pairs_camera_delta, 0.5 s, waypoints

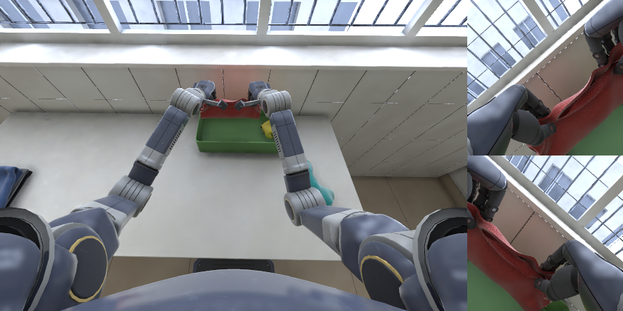R 75 -227 721, -7 15 99, -17 -98 13, 6, tips 18 32 125, 23 53 127, 5 53 127, -12 46 120, -28 49 110. L -89 -229 719, 8 15 99, -18 97 -13, 6, tips 18 -32 125, 23 -53 127, 2 -53 127, -13 -48 122, -28 -49 109. Base. Head 0 58. Camera 1486, 0 -53 -85

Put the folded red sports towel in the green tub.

R: position x=+1 y=-36 z=+80 rotation rx=+0.3 ry=+0.0 rz=+0.1 grip=-5 thumb thumb_x=+2 thumb_y=+36 thumb_z=-16 index index_x=-4 index_y=-23 index_z=-10 middle middle_x=+0 middle_y=-13 middle_z=-6 ring ring_x=+0 ring_y=-2 ring_z=-1 little little_x=+0 little_y=+0 little_z=+0 | L: position x=+1 y=-36 z=+80 rotation rx=+0.4 ry=+0.1 rz=+0.0 grip=-6 thumb thumb_x=+1 thumb_y=-36 thumb_z=-16 index index_x=-4 index_y=+24 index_z=-11 middle middle_x=+2 middle_y=+13 middle_z=-7 ring ring_x=+0 ring_y=+1 ring_z=-1 little little_x=+0 little_y=+0 little_z=+0 | base forward=+0 left=+0 turn_left=+0.0
